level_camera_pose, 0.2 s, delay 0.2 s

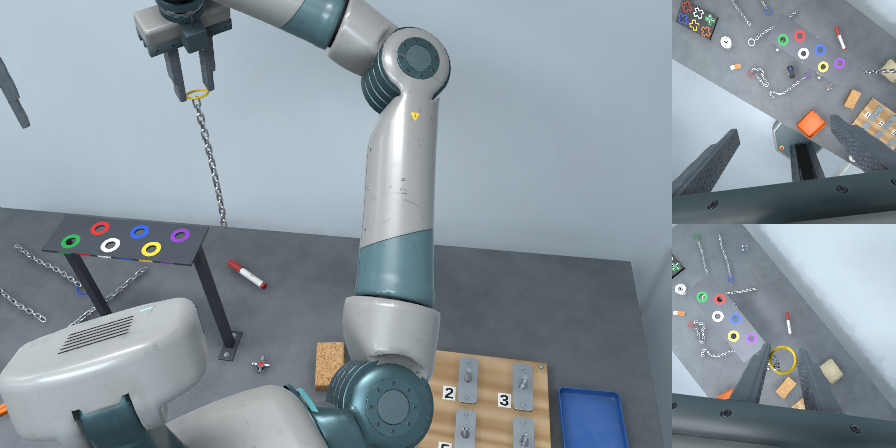R -278 532 873, -17 94 28, 85 0 53, 38. L -533 456 668, 0 100 0, 87 0 49, 128. Base. Camera 1199, -6 70 71, 100 8 0
R431633468483594528585500553038 L367614417500600500587500549128 B500500500

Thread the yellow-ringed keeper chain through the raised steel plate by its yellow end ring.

R401630469482594529585500553000
